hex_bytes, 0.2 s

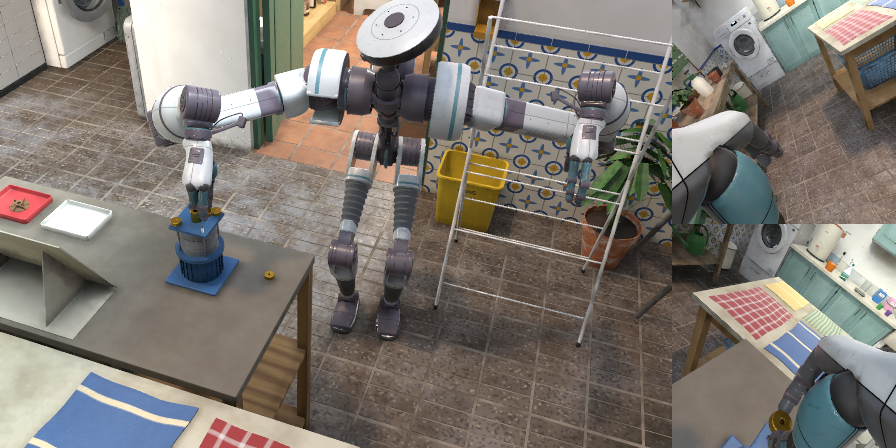R -281 998 1284, 0 100 0, -10 1 -99, 10, tips 21 37 153, 24 78 155, 9 56 79. L 661 995 1447, 0 100 0, 17 0 98, 119, tips 21 14 152, 30 -130 154, 6 -130 154. Base. Camera 1253, 2 63 78, 100 -4 0

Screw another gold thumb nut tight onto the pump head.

78E83F87E8058007E2FFF800800800800800800800800800800800800800800800000800800800800800800800800800800800800
